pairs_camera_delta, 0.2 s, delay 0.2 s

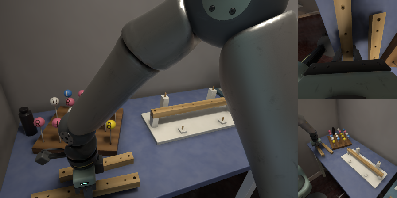R -166 251 531, -6 85 53, -28 -52 81, 31. Base. Camera 543, 6 -85 -52

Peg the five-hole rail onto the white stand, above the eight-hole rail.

position x=+51 y=-77 z=+19 rotation rx=+0.0 ry=-0.2 rz=-0.1 grip=-30 | base forward=+0 left=+0 turn_left=+0.0
